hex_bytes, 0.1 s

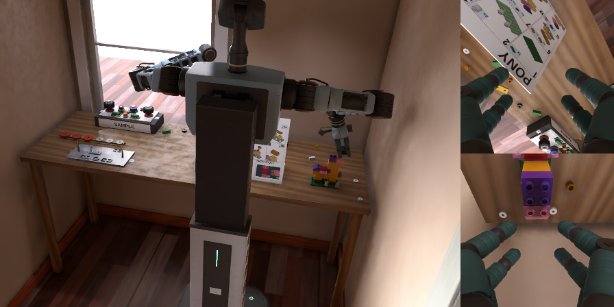R 550 920 1636, 35 94 -4, 18 -2 98, 45, tips 19 -30 131, 19 30 131, -19 29 131, -19 -29 131. L -72 777 1809, 0 100 0, -77 1 -64, 62, tips 18 39 131, 19 -39 131, -19 -38 131, -19 38 131. Base. Camera 1904, 2 50 86, 100 -5 0

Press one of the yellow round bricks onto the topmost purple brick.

7CD80279080080080099D800800800800800800800800800800800800800800800800800800738800800800800800800800800800800800800800800800
